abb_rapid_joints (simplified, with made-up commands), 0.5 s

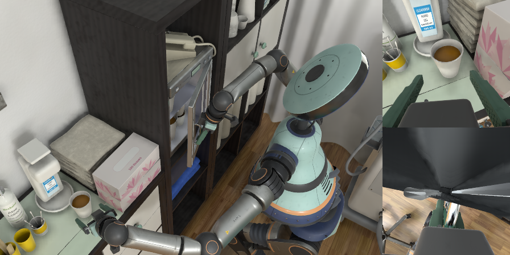R joints 142 -15 -105 74 -49 71 -124, 360 174 148, 29 14 -95, 44 -90 0, 8. L joints 44 78 -13 58 102 -71 -47, 512 624 98, 79 -21 -58, -28 -96 -3, 80. Torso joints 129. Camera -102 974 1230, 36 -57 -74, -84 -54 2
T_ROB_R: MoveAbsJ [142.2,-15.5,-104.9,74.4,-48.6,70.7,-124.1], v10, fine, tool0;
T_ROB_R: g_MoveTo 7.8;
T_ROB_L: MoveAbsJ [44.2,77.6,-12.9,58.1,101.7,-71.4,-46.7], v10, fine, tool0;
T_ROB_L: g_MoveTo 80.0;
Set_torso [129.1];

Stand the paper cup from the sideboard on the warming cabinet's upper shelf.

T_ROB_R: MoveAbsJ [144.0,-10.4,-101.7,84.4,-49.4,68.1,-124.5], v80, fine, tool0;
T_ROB_R: g_MoveTo 0.2;
T_ROB_L: MoveAbsJ [43.6,73.4,-12.4,56.1,101.9,-67.8,-49.2], v80, fine, tool0;
